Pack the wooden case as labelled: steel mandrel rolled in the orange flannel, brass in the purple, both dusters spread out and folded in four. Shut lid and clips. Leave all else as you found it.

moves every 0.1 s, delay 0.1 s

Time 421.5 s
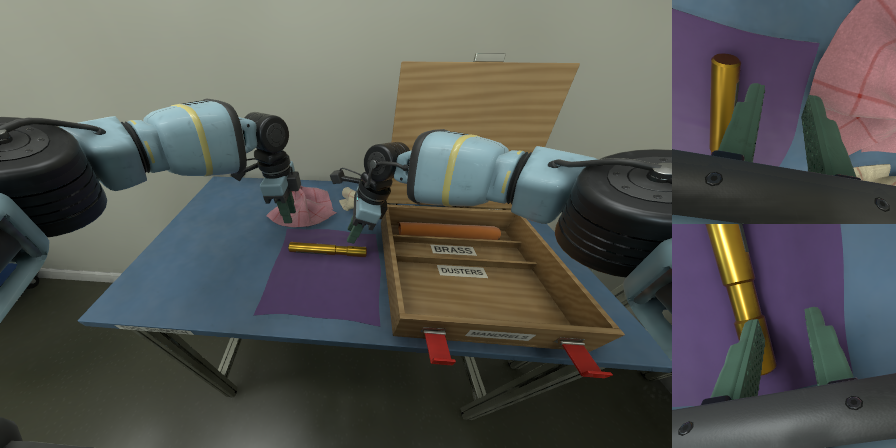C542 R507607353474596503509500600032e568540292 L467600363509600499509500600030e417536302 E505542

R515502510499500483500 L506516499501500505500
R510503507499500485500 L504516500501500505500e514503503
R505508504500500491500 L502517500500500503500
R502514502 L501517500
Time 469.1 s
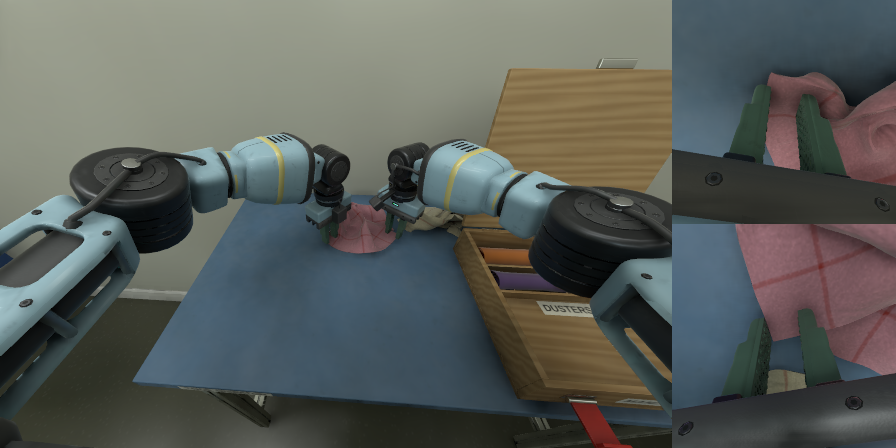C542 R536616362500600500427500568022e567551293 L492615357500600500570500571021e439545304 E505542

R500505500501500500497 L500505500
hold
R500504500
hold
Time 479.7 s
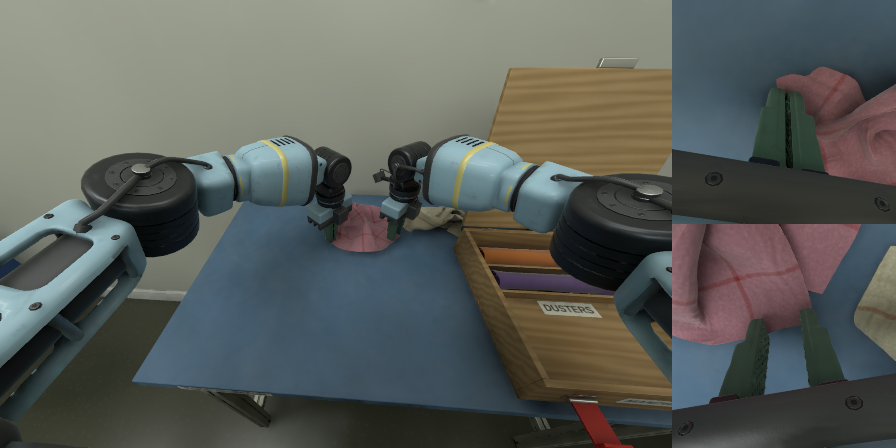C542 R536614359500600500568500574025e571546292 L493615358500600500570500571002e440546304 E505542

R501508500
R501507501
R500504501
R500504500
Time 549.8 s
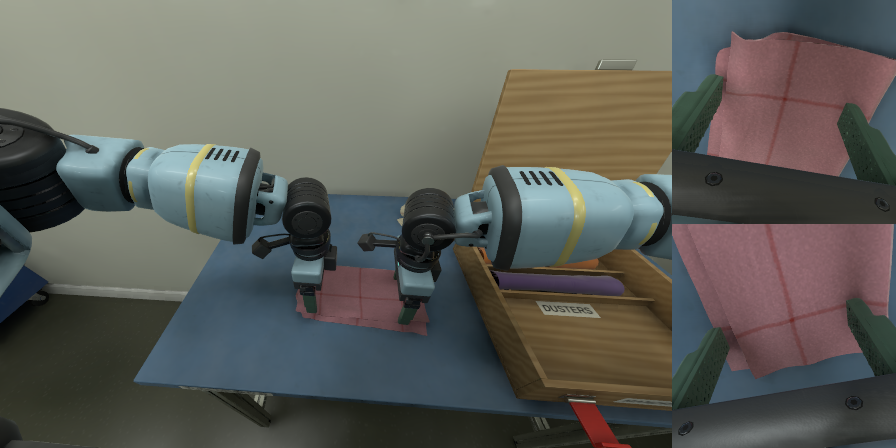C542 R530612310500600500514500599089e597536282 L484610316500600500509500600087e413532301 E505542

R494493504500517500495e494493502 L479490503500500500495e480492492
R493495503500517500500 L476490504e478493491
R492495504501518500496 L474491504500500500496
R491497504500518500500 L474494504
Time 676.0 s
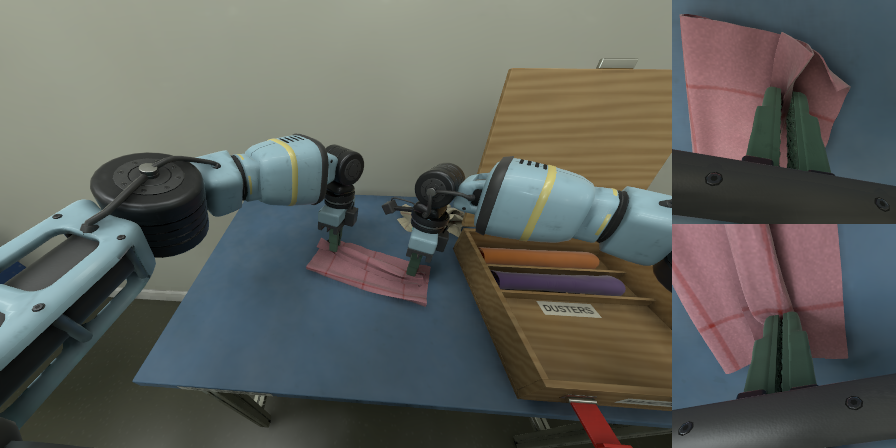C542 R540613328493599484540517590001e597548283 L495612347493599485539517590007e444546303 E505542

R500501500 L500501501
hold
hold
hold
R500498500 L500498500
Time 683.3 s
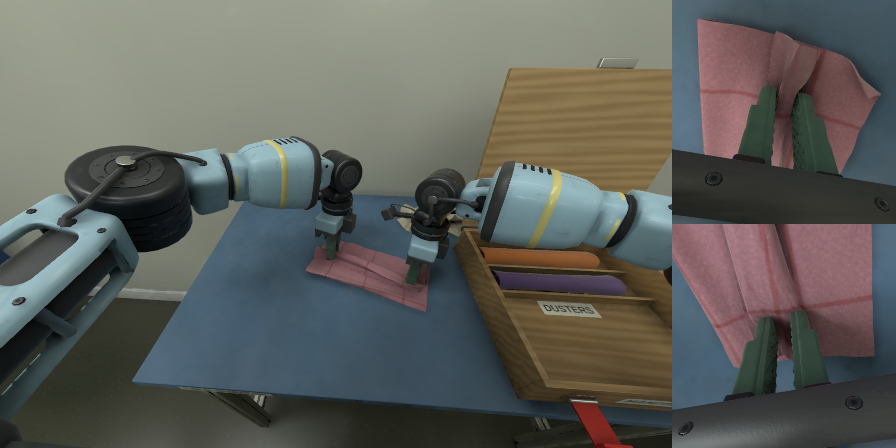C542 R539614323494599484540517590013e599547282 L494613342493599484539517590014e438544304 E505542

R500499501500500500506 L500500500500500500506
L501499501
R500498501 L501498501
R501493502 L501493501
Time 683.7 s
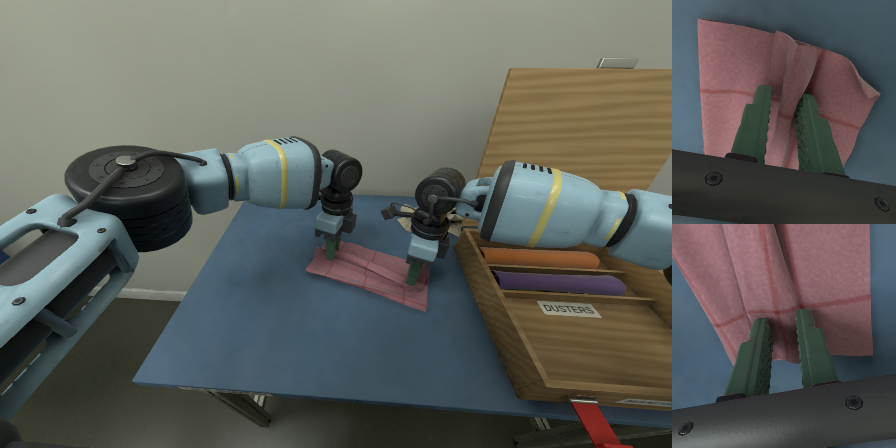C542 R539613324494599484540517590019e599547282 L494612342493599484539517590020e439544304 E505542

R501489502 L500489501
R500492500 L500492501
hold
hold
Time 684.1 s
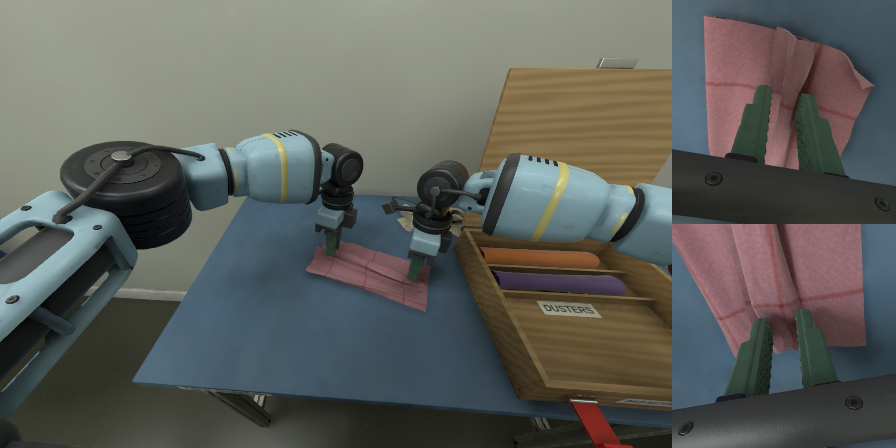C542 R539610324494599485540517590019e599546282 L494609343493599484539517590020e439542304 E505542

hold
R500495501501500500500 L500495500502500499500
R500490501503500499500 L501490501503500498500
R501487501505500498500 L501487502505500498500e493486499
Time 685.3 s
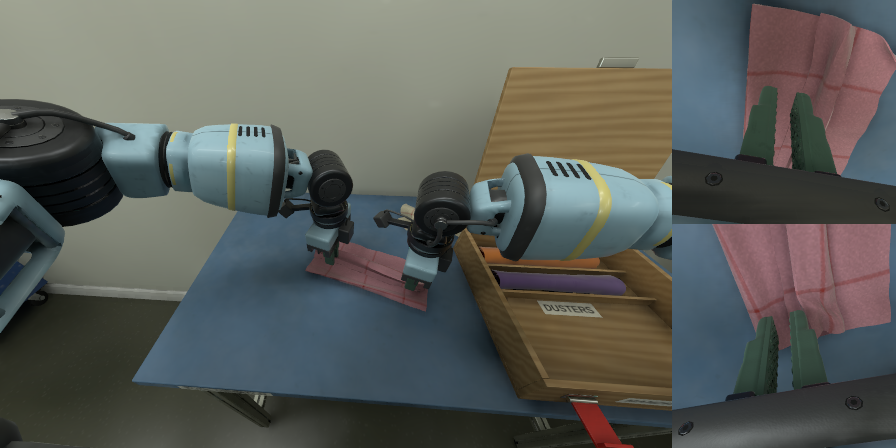C542 R535607316503600506540493591011e602539280 L494606332503600507540492592012e423532302 E505542

R499510496501500499503 L498510498
L499505500
hold
R500500500
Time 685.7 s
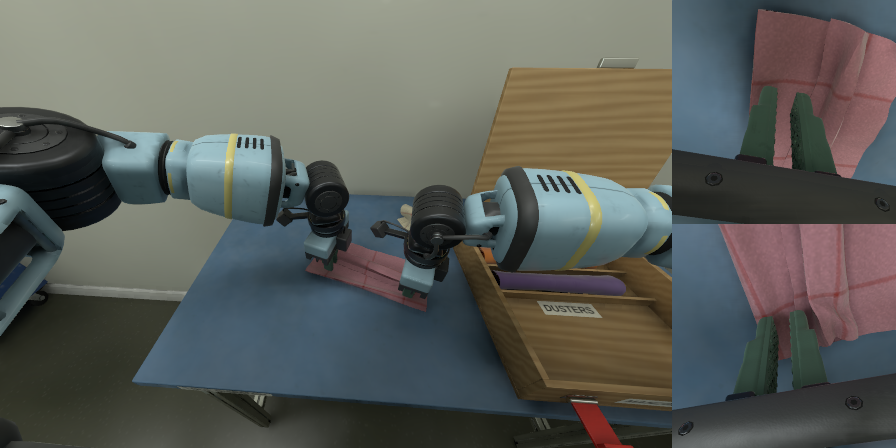C542 R534611314504600508540492591011e601540281 L493609331504600507539492592012e422534302 E505542

R500500500500500500503
R500500500500500500495
R500500500
hold
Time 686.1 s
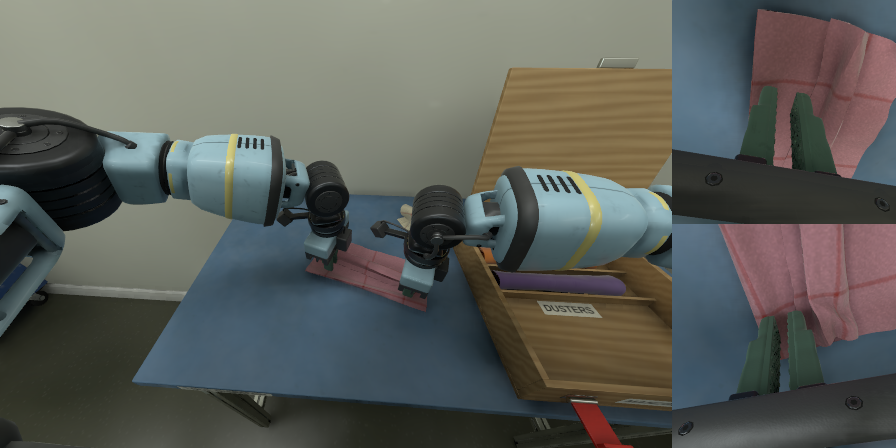C542 R534611314504600508540492591008e601540281 L493609331503600507539492592012e422534302 E505542

hold
R500504500 L500503500
R500507500 L500507500
R500507499 L500509500e503502501
R499506498 L500508500e503500501
R498506496 L500507500
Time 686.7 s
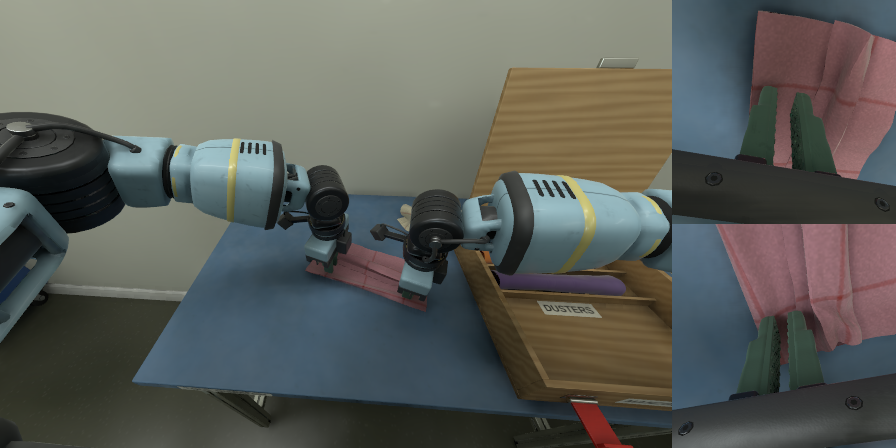C542 R534613314504600507540492591008e601542281 L493612331503600507539492592012e422535302 E505542

R498506496 L500507500
R498505496 L500506500
R498505497 L500505500
R499504498 L500503500
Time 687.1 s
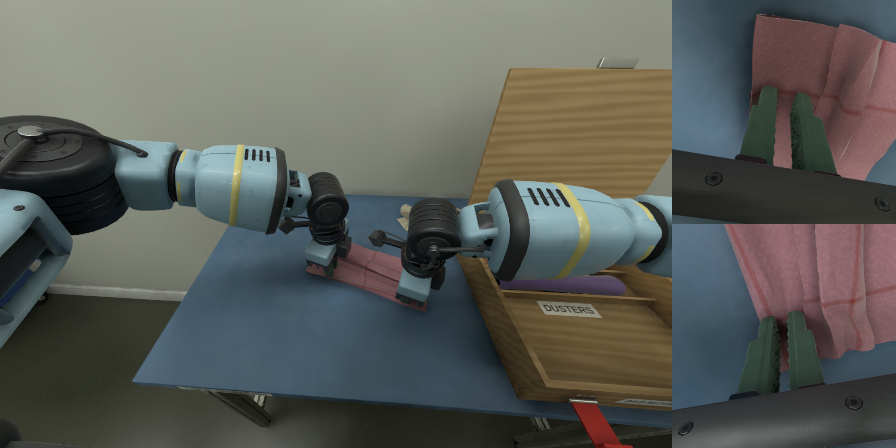C542 R534615312504600508540492591008e601543281 L493614331503600507539492592012e423536303 E505542

R500503500499500500512 L500502500500500500507
R502503503498500501500 L501502502499500501500
R503503505496500502517 L502502504497500501512
R503503505 L502501505497501501500
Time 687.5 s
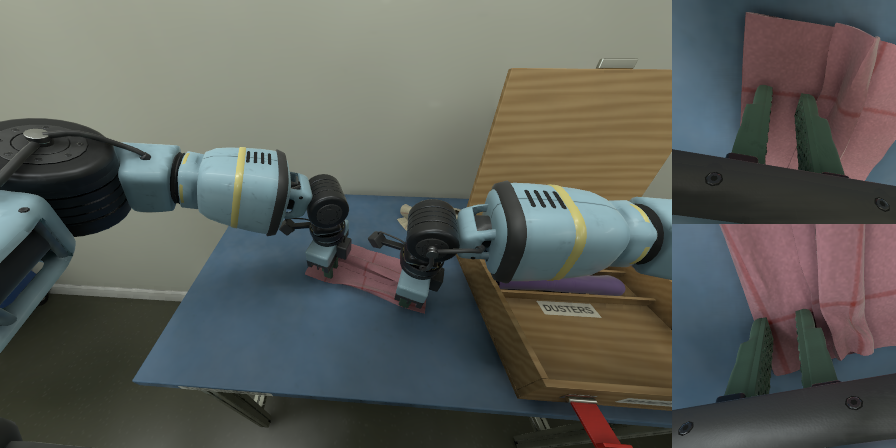C542 R534616313502600506540494591027e601544281 L494615332503600506539493592026e424537303 E505542

R503503505498500501510 L502502505498501501510
R503503506 L502501506499500501500
R503503506499500500510 L502501505499500501510
R504503506 L502501506
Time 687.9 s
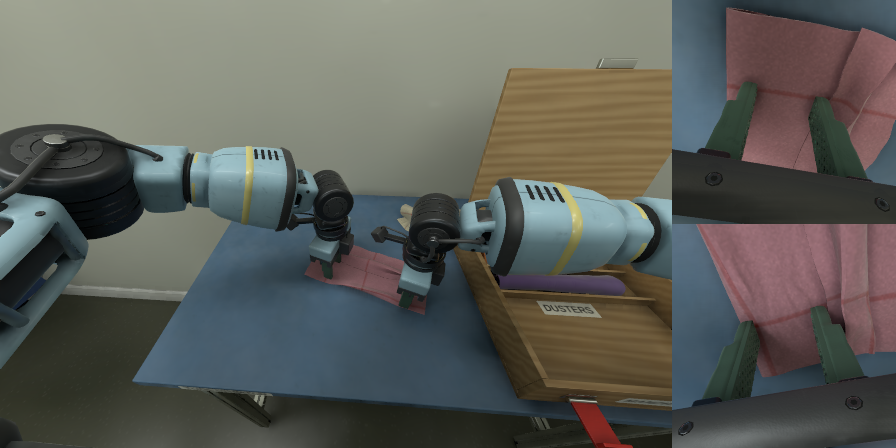C542 R534616315501600503540497591040e601544281 L494615334501600503540497592041e426538304 E505542

R503503505499500499510 L502501506500500500510
R504503506 L503501506
R503503505500500500510 L503501505500500500510
R504503506 L503501506
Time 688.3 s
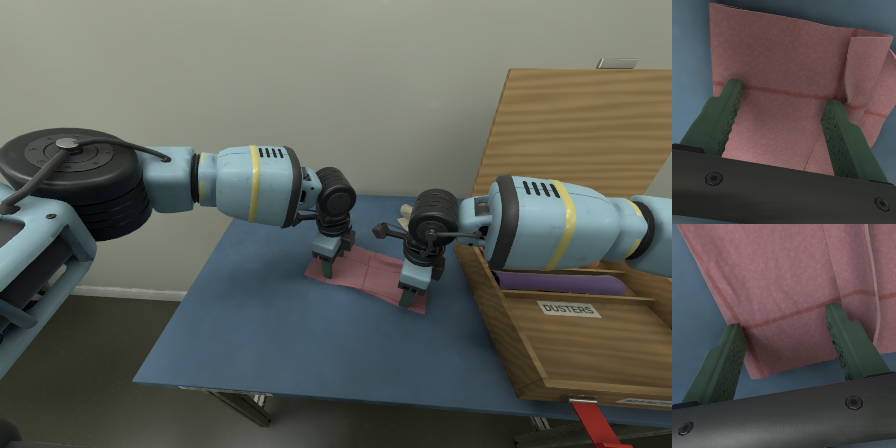C542 R535616317501600501540498592060e601545281 L495615336501600503540497592060e428539304 E505542

R503503505500500500510 L502501505500500500510
R503503506 L502501506
R503503506500500499510 L502501506500500500510
R504502506 L502501506
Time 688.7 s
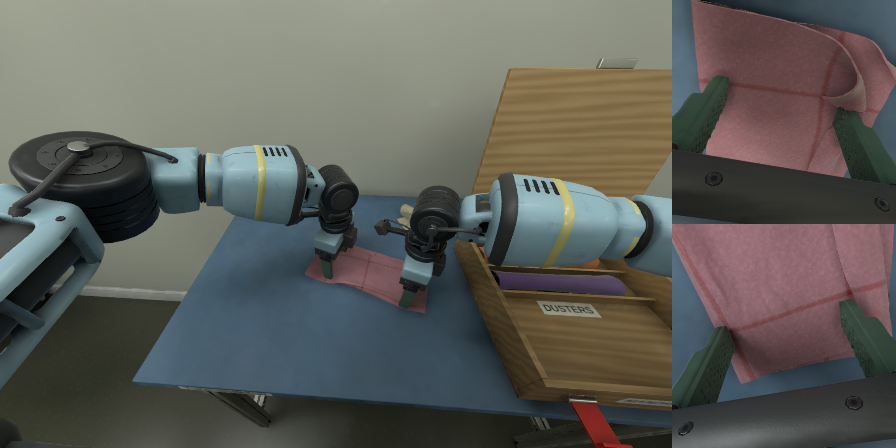C542 R536616319500600501540499592080e601545281 L496615338501600502540498592080e430540304 E505542

R503502505501500500510 L502501506500500500510
R503502506501500500500 L503501506
R503502506500500499509 L503501505500500500510
R503502506 L502501506
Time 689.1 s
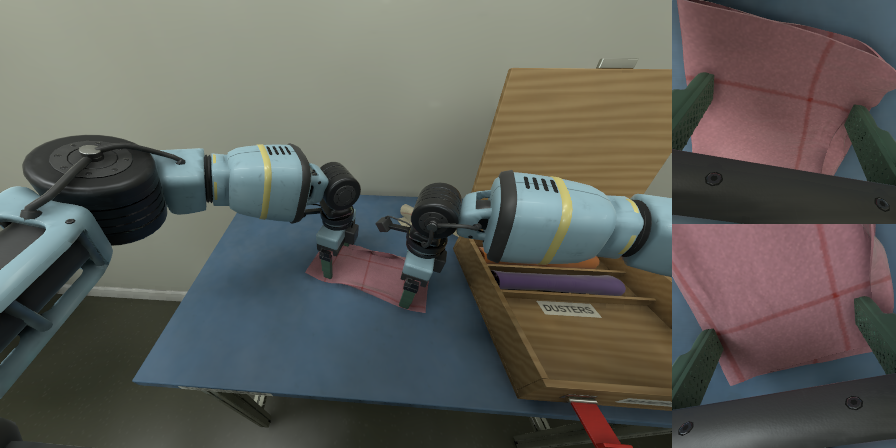C542 R537616322500600501540499591100e601545281 L497615341501600502540498592100e432541304 E505542

R502502505 L502501505
R502502504501500500500 L501501503
hold
hold
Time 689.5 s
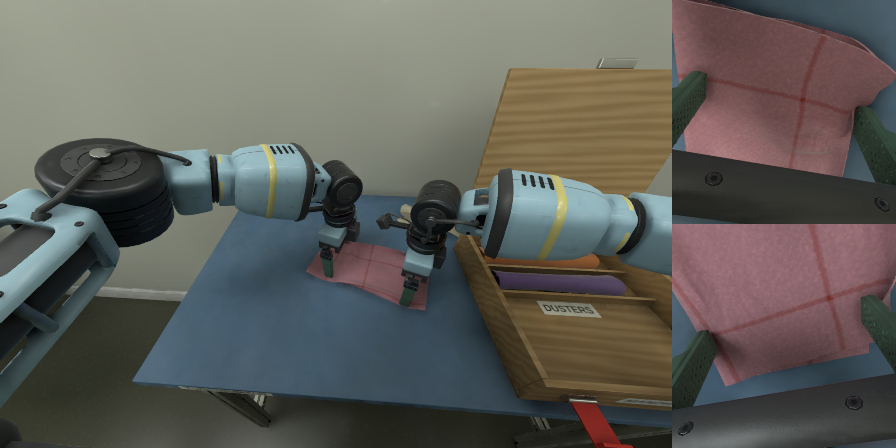C542 R538616323501600501540499592109e600546282 L498615342501600502540498592110e433542304 E505542

hold
R501498501501500499497 L500497501500500500497
R501494501501500499495 L500492501500500500494
R500489501501500500490 L500487501e500490499
R500485500500501500500 L498484500501500500495
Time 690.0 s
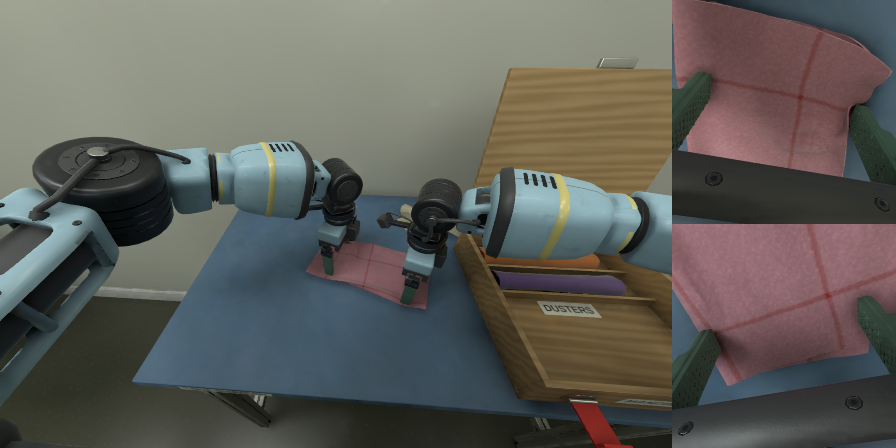C542 R538615323501600501540498592104e600545281 L498614342501600501540498592104e433541304 E505542

R499485500500506500506 L495483499501498500497
R498488501500512500503 L490485499500496500495
R496489503500515500500 L481487498499496500500
R494490504500517501494 L474488496499495500493
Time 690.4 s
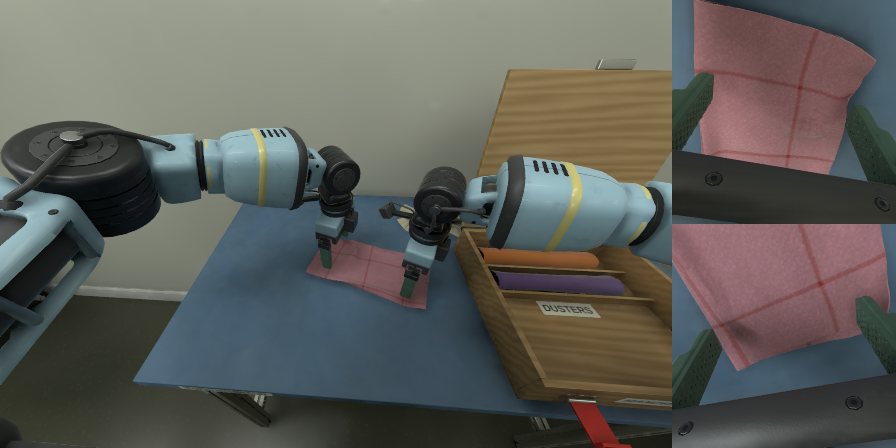C542 R538609324501600502551498586099e600542282 L495607342501600502537498593094e428536303 E505542

R491492504499517501500e492493504 L469489494499495500500e471487495
R491493504499517500497 L467489494499495500494
R491495505500518500500 L467491494499495501500
R490496506500518500500 L470492494499495501496
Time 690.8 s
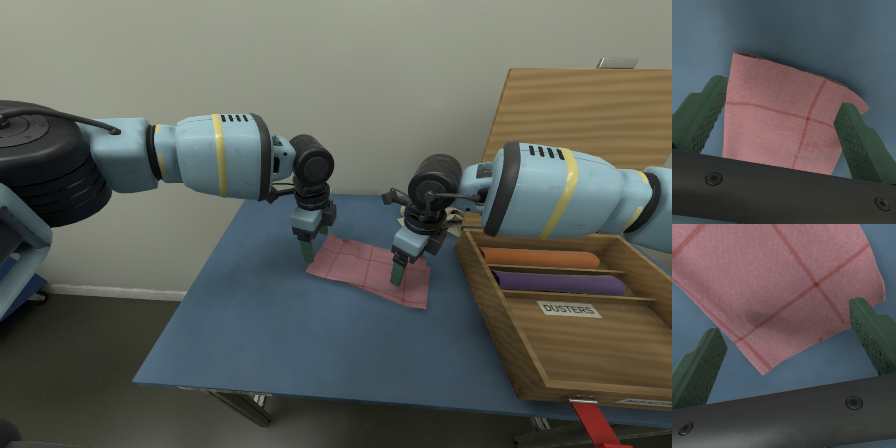C542 R534605326501600500571499570093e596539283 L481601340501600501529499596081e414531300 E505542

R491498505500517500500 L475494494499495500500
R491500505500517500496 L479494495500496500495
R491500506501518500500 L481495495500497500500
R490500506501517500500 L483496495500496500495e485494493
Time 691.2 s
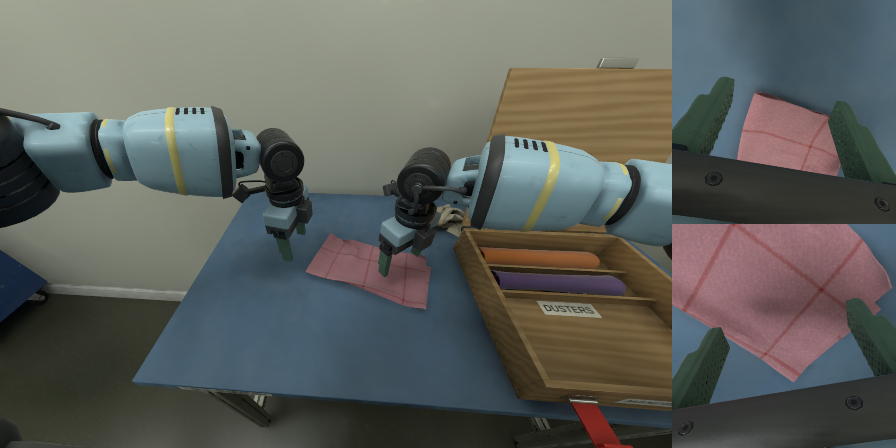C542 R531604328501600500586500551089e593539285 L472599337500600501524499597072e407530298 E505542

R490500506500517500500 L483496495500496500500
R490501506500517501496 L484496494500497501496
R490501506500517500500 L485496495499497500500
R490501506500517500500 L486497495499496500495
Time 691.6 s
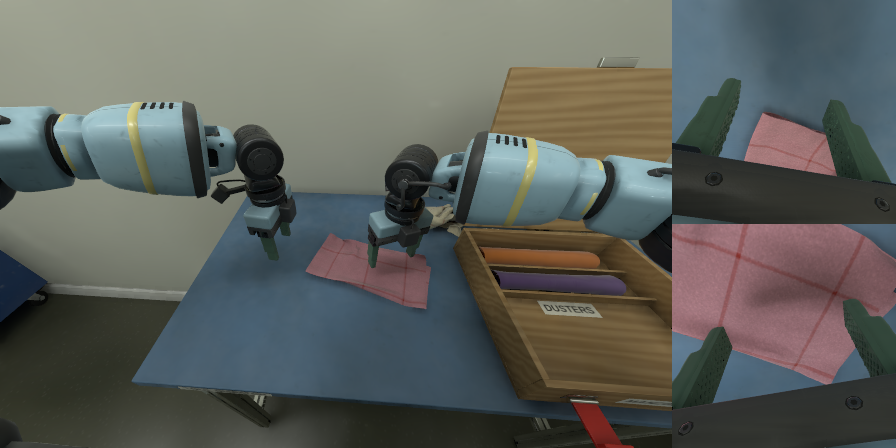C542 R527604330500600500596500527085e588539287 L464597335500600501519499598063e400527295 E505542

R489501506501518500500 L486497495500496500500
R490501506501518500497e488498504 L487497495500497500496
R490501506500517500500e488496503 L488497495500497500500
R491500506500517500500 L488498495500496500495
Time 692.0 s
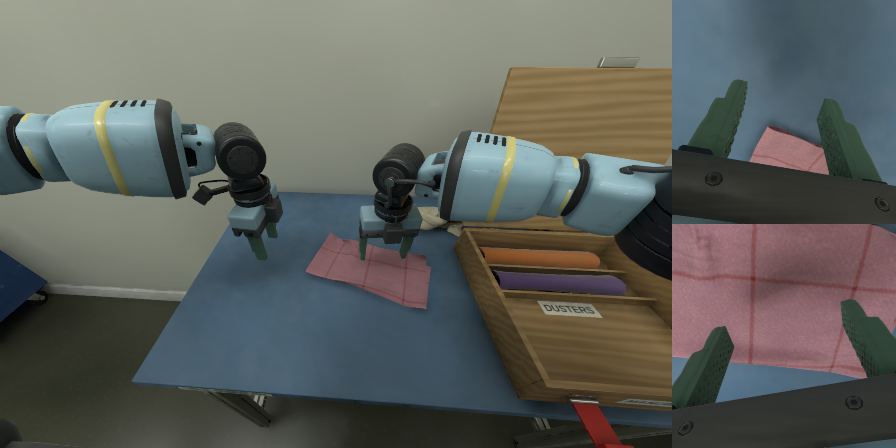C542 R522605333500600500600500501082e583539289 L458595333500600500513499599054e394527292 E505542

R492501505500516500500 L489498496500497500500
R493503504501515500500 L490498496500497500500
R494507503501512500500 L491498496
R495510502500509500497 L492499497500500501496
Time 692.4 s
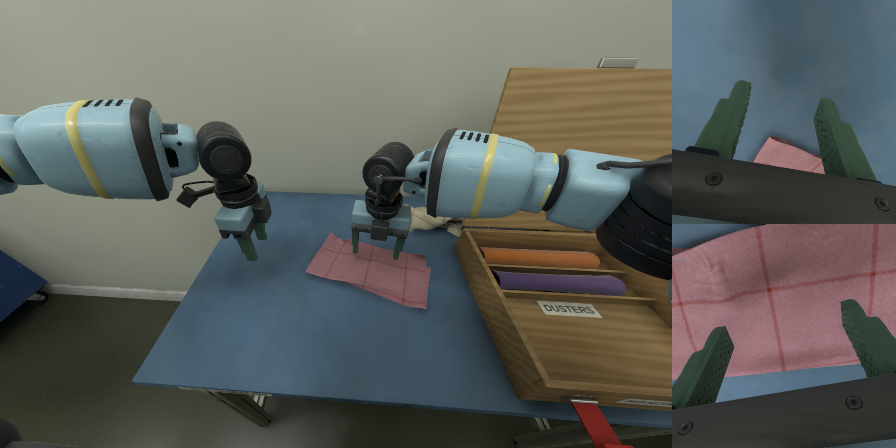C542 R518606335500600500597500474082e578539290 L453594331501600501508499600049e389527289 E505542

R496510502500506500500 L494499498
R498508502500504500500 L496499498499500500500
R499505501
L500500500
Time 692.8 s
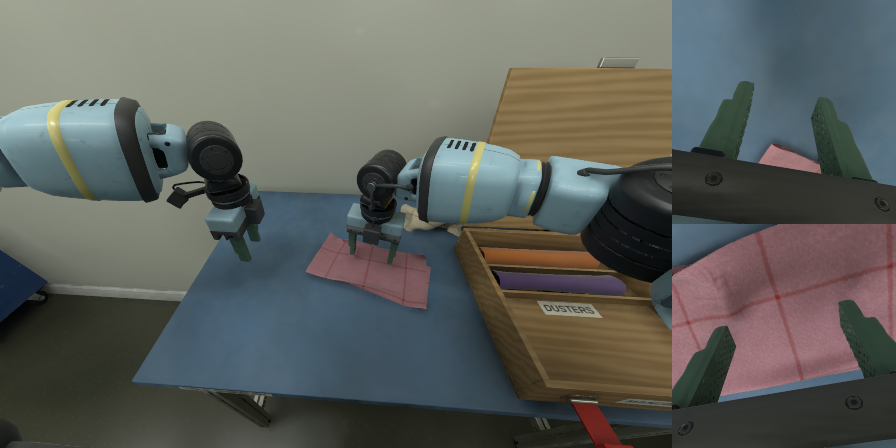C542 R517609336500600500594500466079e576541291 L451594330500600500508500600045e387527288 E505542

hold
hold
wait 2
R501505499500501500500
R501510498500502500500
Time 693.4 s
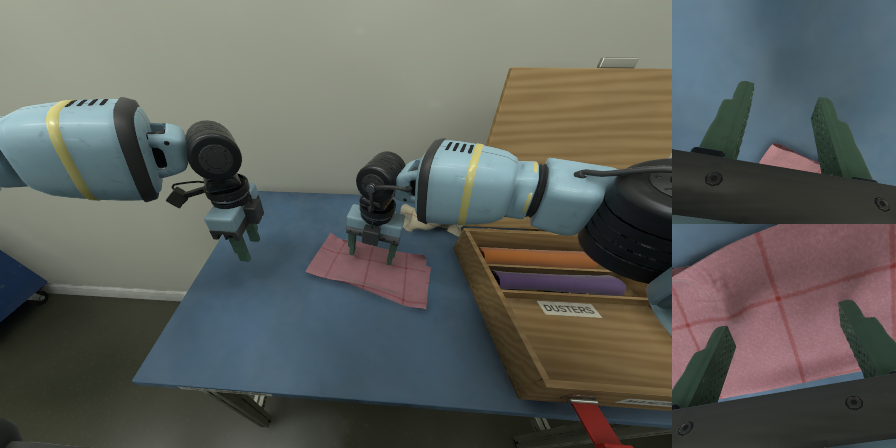C542 R517610336500600500594500465079e576541291 L451594330500600500508500600045e387527288 E505542

R500513499
R500511500
R500509500
R500508500
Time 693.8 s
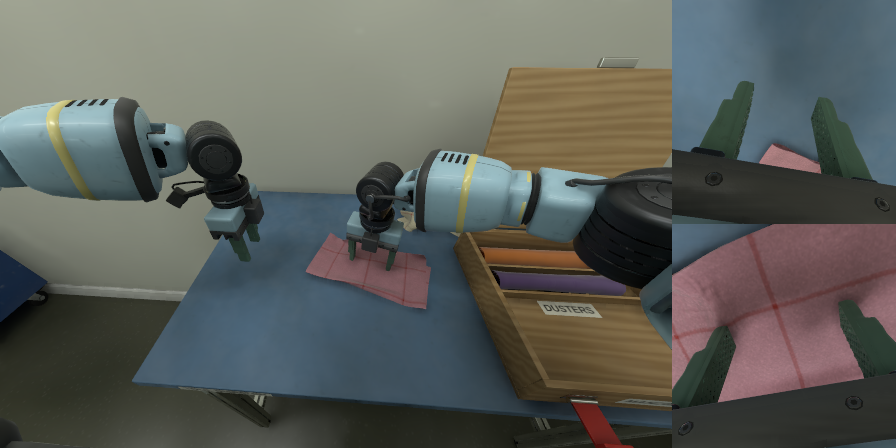C542 R517615336500600500593500464079e576543291 L451594330500600500508500600045e387527288 E505542

R500506500
R500505500
hold
hold
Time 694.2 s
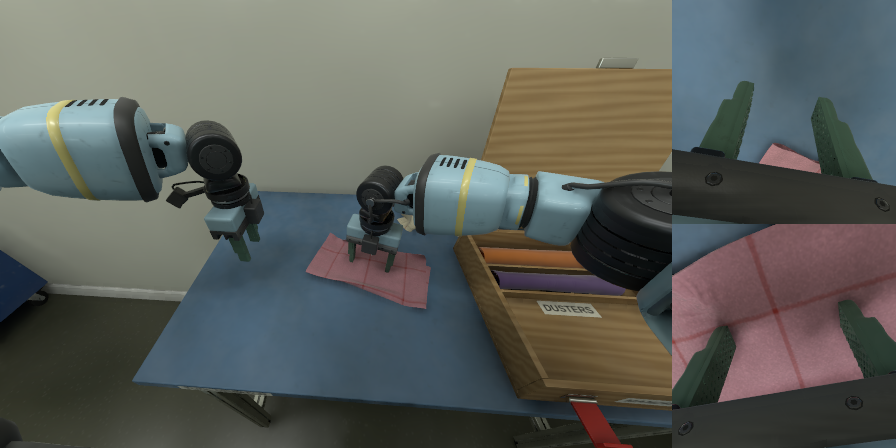C542 R517616336500600500593501464079e576545291 L451594330500600500508500600045e387527288 E505542

R500505500500500499490
hold
hold
R501505499499500499497
hold
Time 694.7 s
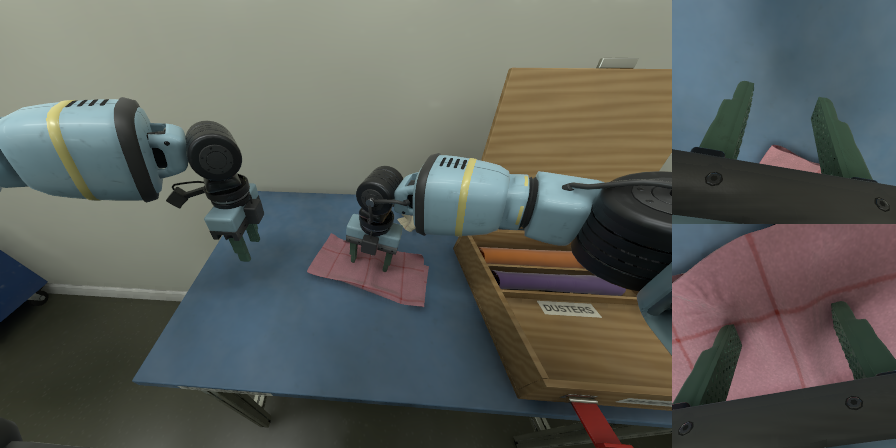C542 R516616336500600501593501464069e576545291 L451594330500600500508500600045e387527288 E505542

hold
R502505499499500499490
hold
R501505500500500499497
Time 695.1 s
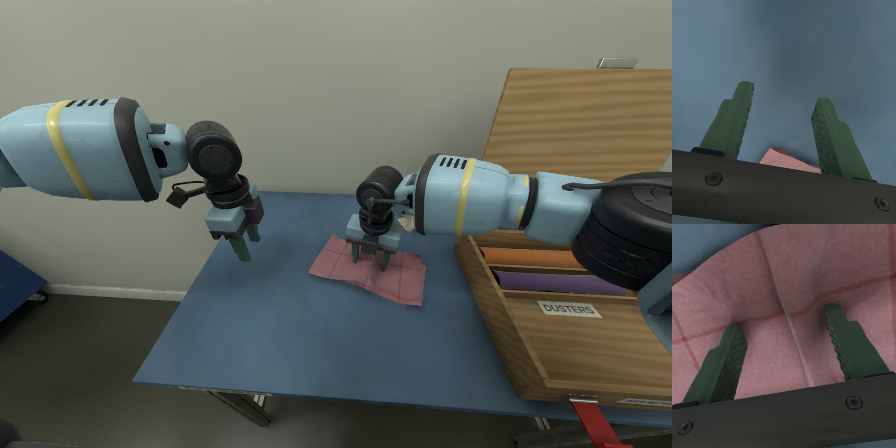C542 R516616336500600500593501464057e576545291 L451594330500600500508500600045e387527288 E505542

hold
R501505500499500499490
hold
R502505499500500499497
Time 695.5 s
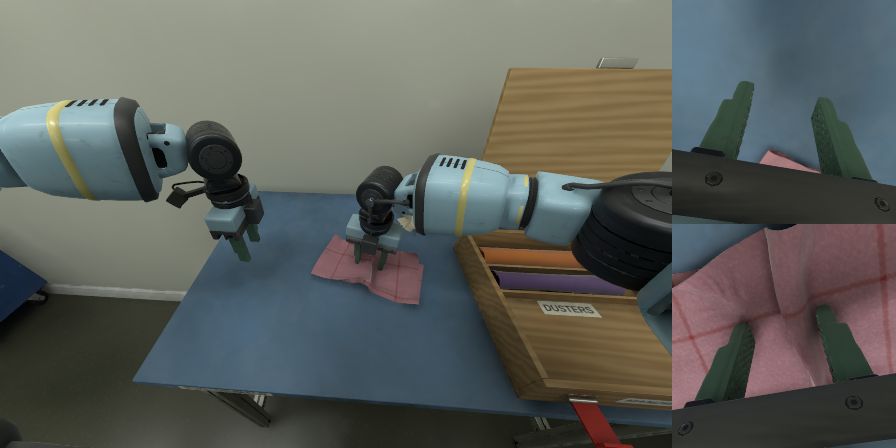C542 R516616336500600500593500464045e576545291 L451594330500600500508500600045e387527288 E505542

hold
R502505499499500499490
hold
R501505500499500500497
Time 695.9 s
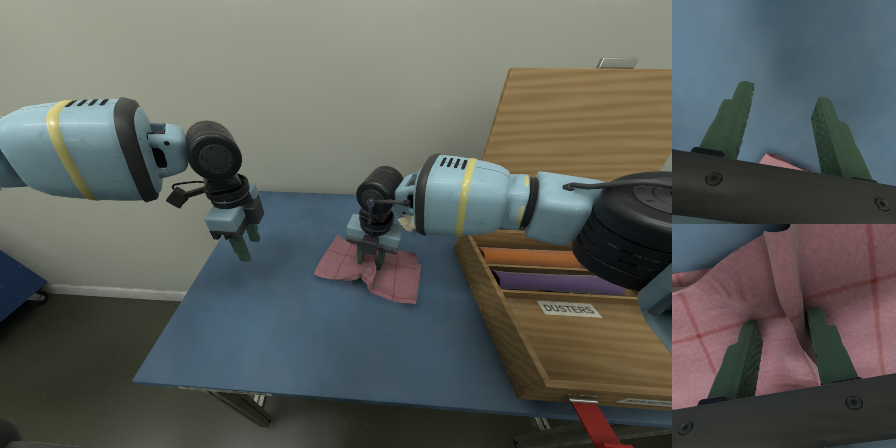C542 R517616336500600500593500464033e576545291 L451594330500600500508500600045e387527288 E505542

hold
R501505500500500499490
hold
R501505499500500499497
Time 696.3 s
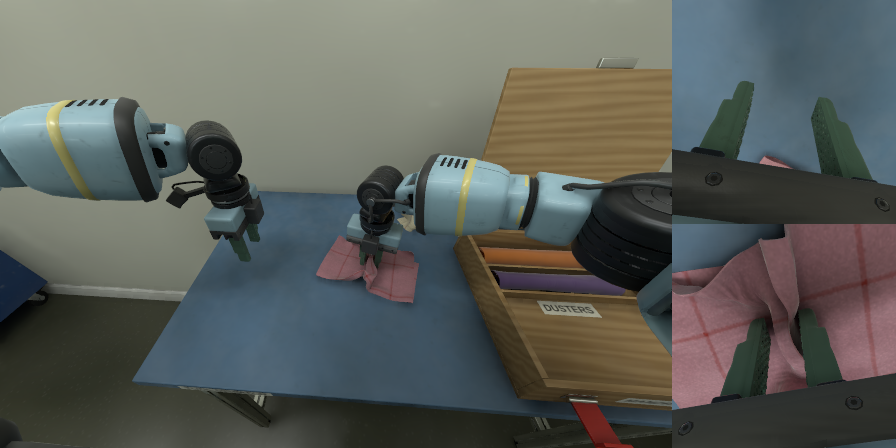C542 R516616336500600501593500464020e576545291 L451594330500600500508500600045e387527288 E505542

hold
R501505499499500500491
hold
R501505500499500499495
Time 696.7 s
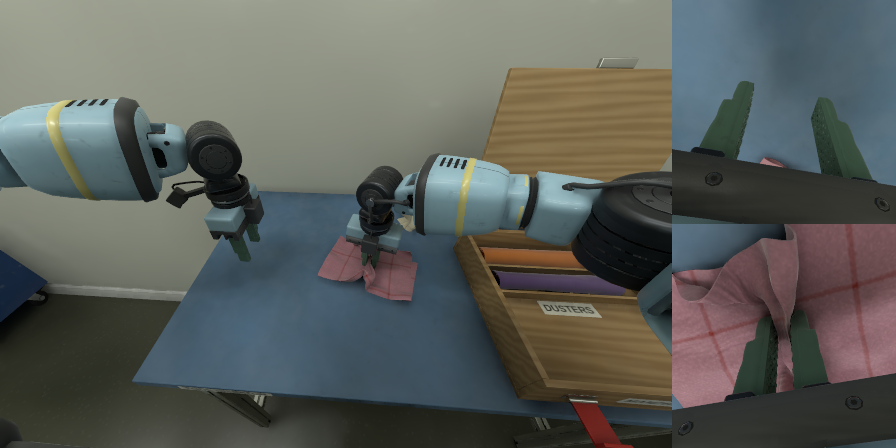C542 R517616336500600500593501464010e577545291 L451594330500600500508500600045e387527288 E505542

R501505500500500499495
hold
hold
hold
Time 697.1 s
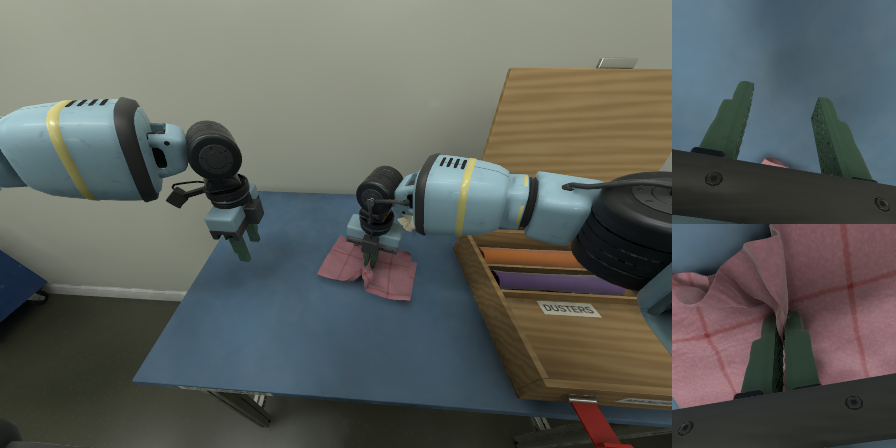C542 R517616336500600501593500464004e576545291 L451594330500600500508500600045e387527288 E505542

R500505500499500500490
hold
R500505500500500500500
hold
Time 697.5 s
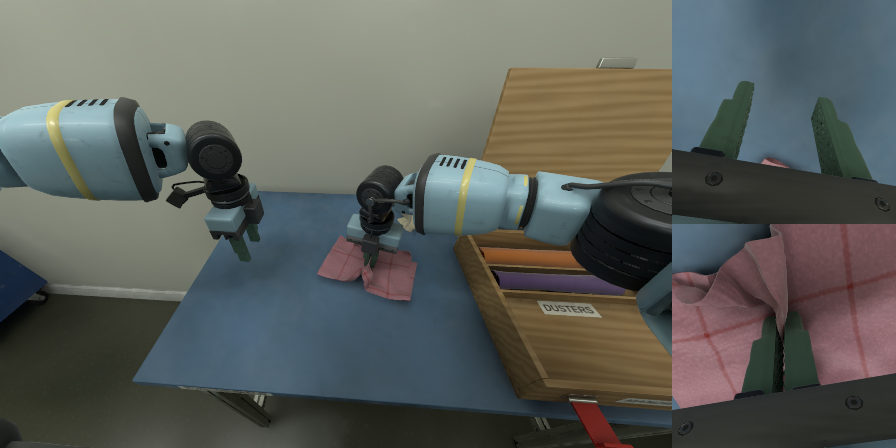C542 R517616336500600500593500464004e576545291 L451594330500600500508500600045e387527288 E505542

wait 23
R500502500
R500500500
R500495500
R500490500
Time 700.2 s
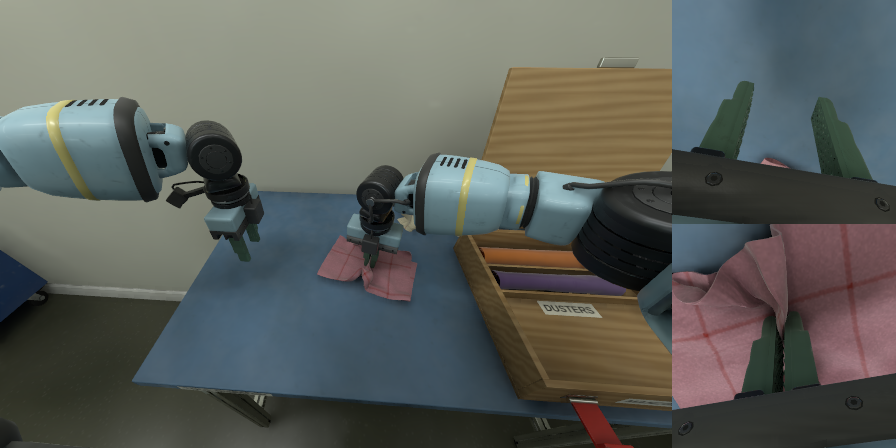C542 R517615336500600500593500464004e577544291 L451594330500600500508500600045e387527288 E505542

R500485500
R500481499
R500476498500498500500
R501473497500497500500
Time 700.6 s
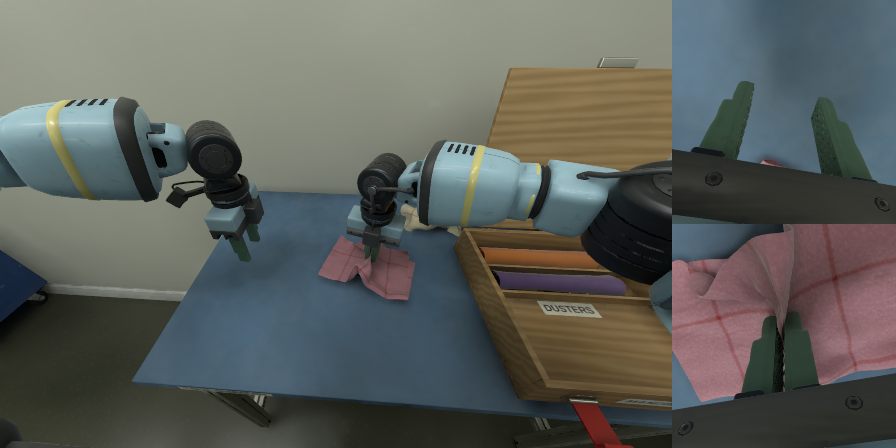C542 R517607335500600501594500465004e577540290 L451594330500600500508500600045e387527288 E505542

R502471495499497500500
R503469494499497500500
R503470493500496500500
R504472491500495500500
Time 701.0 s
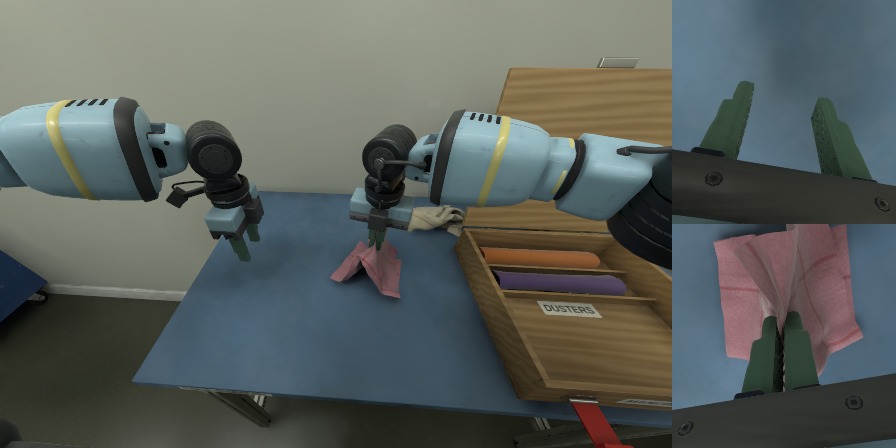C542 R518596333500600500595500469004e579535289 L451594330500600500508500600045e387527288 E505542

R506476488499494500500
R508480485499492500500
R510483483500492500500e516487491
R509486481500493500500
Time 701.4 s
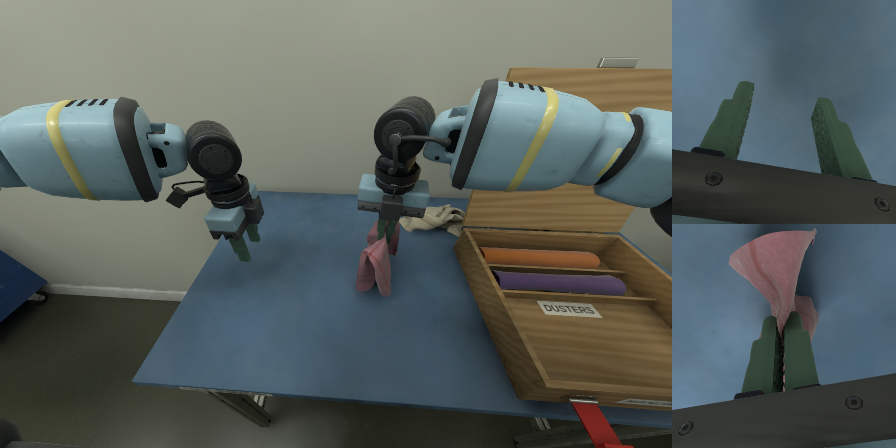C542 R521586328500600500598500479004e584530287 L451594330500600500508500600045e387527288 E505542

R507489484500494500500
R506494489499496500500
R503497494
R501499498
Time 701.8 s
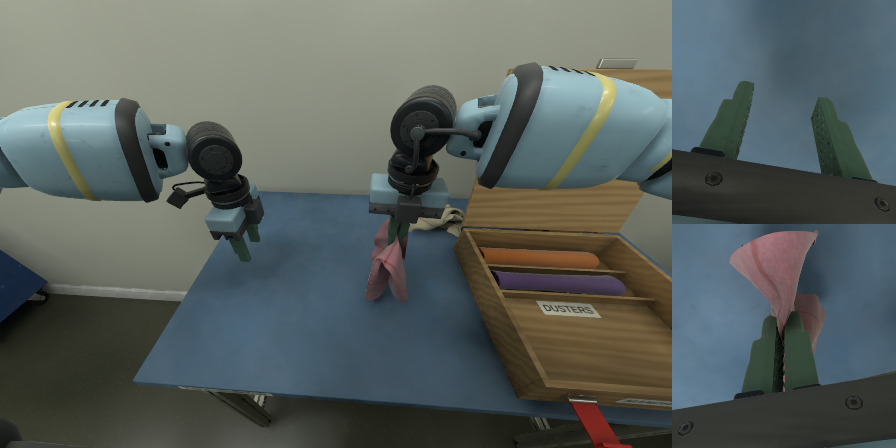C542 R524582322500600500599500486004e590526283 L451594330500600500508500600045e387527288 E505542

R500500500500499499500
R500500500
R500500500500500500500
hold
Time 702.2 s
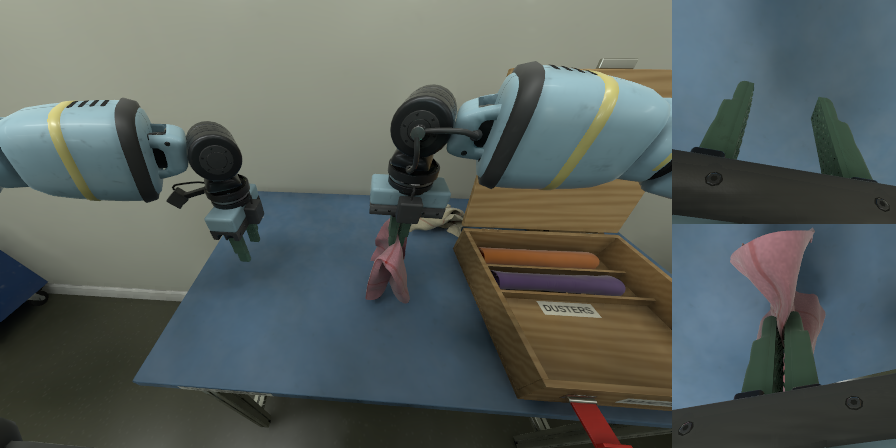C542 R524582321501600500599499487004e590526283 L451594330500600500508500600045e387527288 E505542

hold
hold
hold
hold
hold
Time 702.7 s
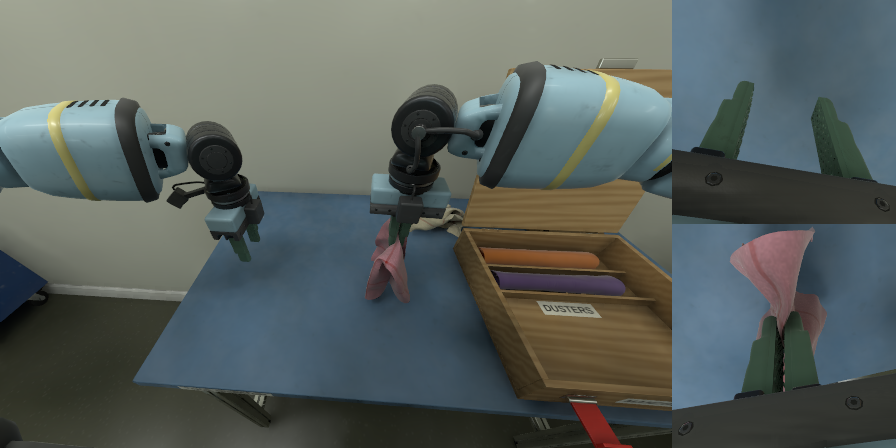C542 R524582322500600500599500486004e590526283 L451594330500600500508500600045e387527288 E505542

hold
R504500495500499500500
R509500490
R514501485500498500500
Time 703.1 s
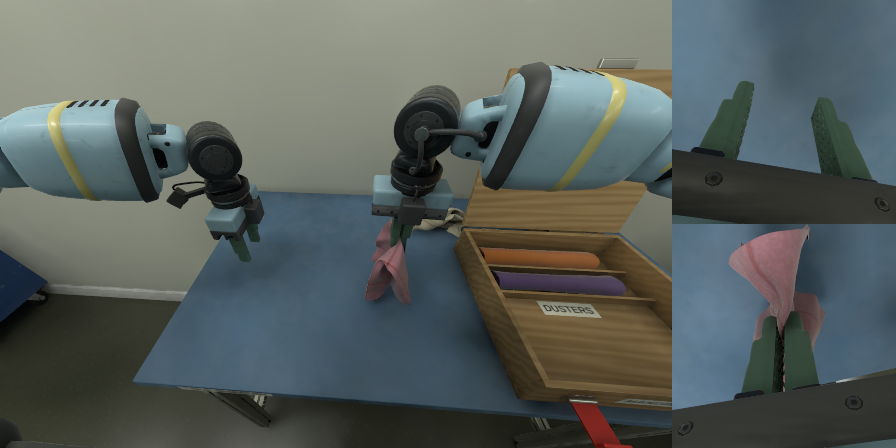C542 R526582319500600500599500487004e592526282 L451594330500600500508500600045e387527288 E505542

R519501481500497500500
R524502478500497500500
R527502477499497500500
R528503477499498501500
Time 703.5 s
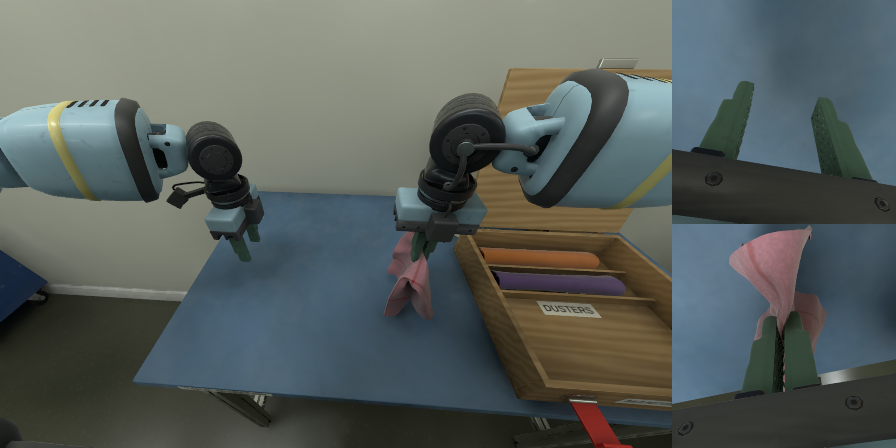C542 R534583312500600501600500491004e600527278 L451594330500600500508500600045e387527288 E505542

R529503479500499503500
R530503480500500504500
R531504481500500504500e532507470
R531504484500500504500e529507470 Le501497499
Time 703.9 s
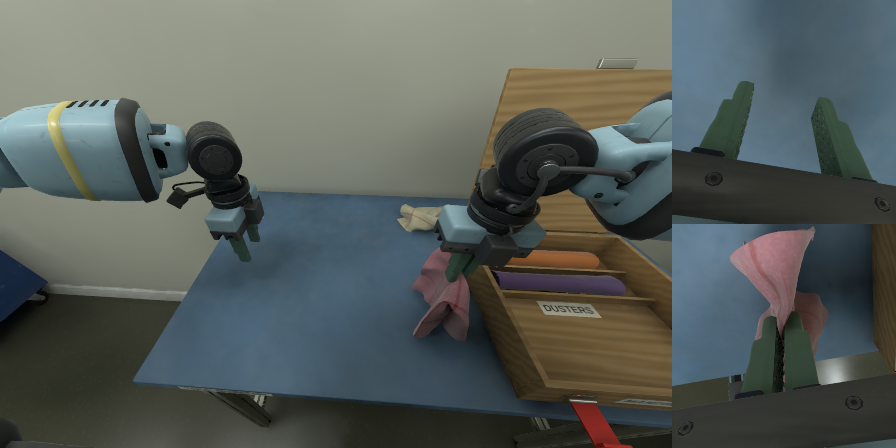C542 R547584302496600501600504492004e614530268 L451594330500600500508500600045e387527288 E505542

R530503488500500504500e526509470
R529503491500500504500
R529503493500500505500
R528503495500500505500
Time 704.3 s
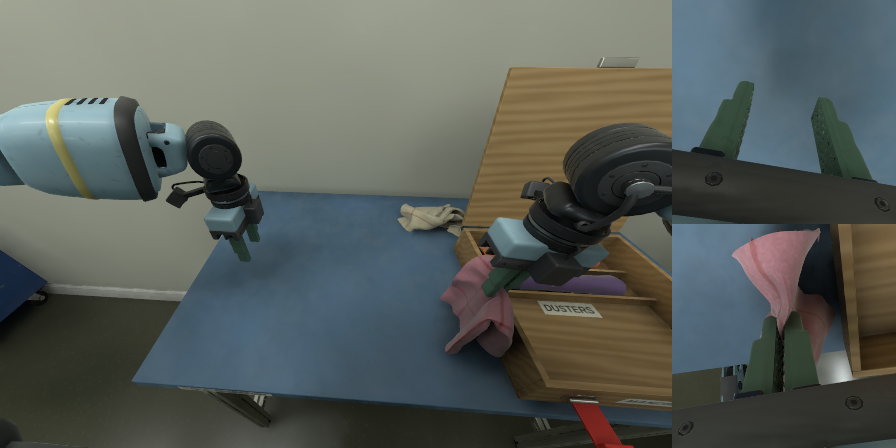C542 R561585297488599501599512492004e629535251 L451594330500600500508500600045e388526288 E505542

R527503495500500505500
R526503496500500504500
R525502497500500504500
R525502497500500504500
